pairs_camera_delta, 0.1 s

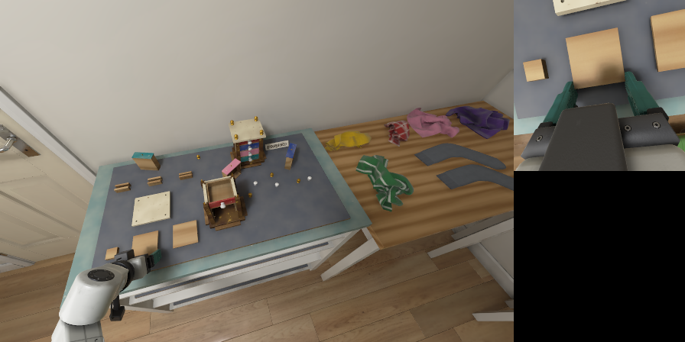R -348 268 611, -12 13 98, 97 -20 15, 77. Base. Camera 681, 0 -60 -80

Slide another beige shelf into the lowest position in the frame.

position x=+1 y=-5 z=-8 grip=-10
